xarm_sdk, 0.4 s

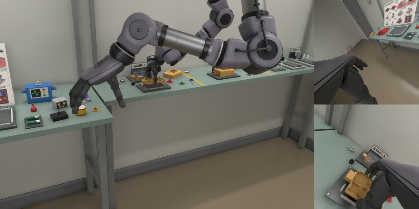R 170 -418 51, 0 0 -100, 27 -96 0, 67, tips 15 6 124, 24 87 125, 5 88 125, -12 42 56, -28 40 51. L 435 380 272, 0 0 -100, -100 0 0, 96, tips 15 12 123, 26 -105 124, 5 -106 125, -16 -106 122, -40 -102 103. Base. Camera 409 1075 587, -16 -90 -41, -99 17 3
right.set_servo_cartesian([170.0, -418.0, 50.6, -179.8, -0.2, 15.9])
right.set_gripper_position(592)
right.move_thumb(14.7, 5.7, 124.2)
right.move_index(24.2, 87.4, 125.1)
right.move_middle(5.0, 87.7, 124.7)
right.move_ring(-11.7, 42.4, 55.9)
right.move_little(-27.7, 40.0, 50.6)
left.set_servo_cartesian([434.9, 379.6, 272.1, 180.0, 0.0, -90.0])
left.set_gripper_position(850)
left.move_thumb(15.0, 12.0, 123.1)
left.move_index(25.9, -105.4, 124.4)
left.move_middle(5.0, -106.2, 125.3)
left.move_ring(-16.1, -106.3, 121.7)
left.move_little(-39.7, -102.0, 103.2)
base.move(0.0, 0.0, 0.0)

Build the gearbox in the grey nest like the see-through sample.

right.set_servo_cartesian([170.5, -417.6, 48.2, -179.8, -0.2, 15.8])
right.set_gripper_position(460)
right.move_thumb(15.7, 24.4, 122.9)
right.move_index(23.2, 76.8, 125.0)
right.move_middle(5.0, 78.4, 123.7)
right.move_ring(-11.6, 42.5, 55.8)
right.move_little(-27.3, 39.3, 51.1)
left.set_servo_cartesian([435.1, 379.7, 272.2, 180.0, 0.0, -90.0])
base.move(0.2, 0.0, 0.0)
